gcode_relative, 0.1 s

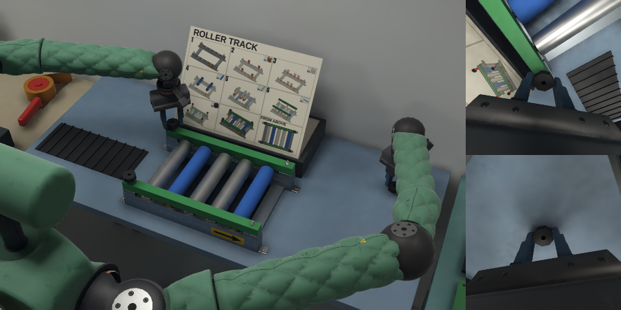R 904 -573 20, 0 0 -100, -44 -90 0, 35. L 783 98 118, 0 0 -100, -71 71 0, 39. Base. Camera -390 -682 1322, 65 32 -69, 43 -90 -1

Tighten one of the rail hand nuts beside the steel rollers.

T1 G91 G1 X0.3 Y-0.3 Z0.3 A0.0 B0.0 C0.0 S0.2
T2 G91 G1 X-0.5 Y0.4 Z0.4 A0.1 B0.1 C0.0 S0.0
